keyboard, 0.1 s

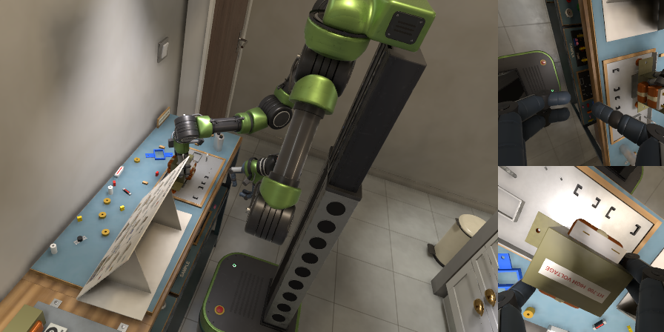R -73 922 1075, 8 100 0, 38 -3 -92, 82, tips 0 -53 144, 12 47 148, -12 46 147. L 147 879 944, -33 94 9, -81 -33 48, 25, tips 0 22 129, 12 -21 130, -12 -21 130. Base. Camera 1021, 13 62 77, 98 -21 0

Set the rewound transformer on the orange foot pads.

R> f1 x15
